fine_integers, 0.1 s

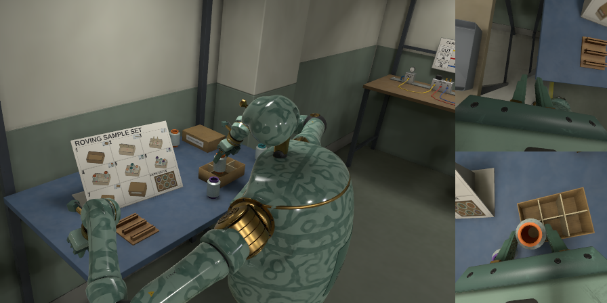R 459 -493 132, 46 -11 -88, -23 -97 0, 55. L 490 298 168, 47 -17 -87, -34 -94 0, 18. Base. Camera -183 949 937, 35 -83 -44, -90 -43 9
45924,-49295,13239,29747,-3527,7464,5478,49041,29779,16762,29069,-5137,7707,1788,0,0,0

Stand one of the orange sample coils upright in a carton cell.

45845,-49314,9819,29738,-3517,7487,4632,49021,29810,16764,29066,-5135,7710,1788,-1,12,-1
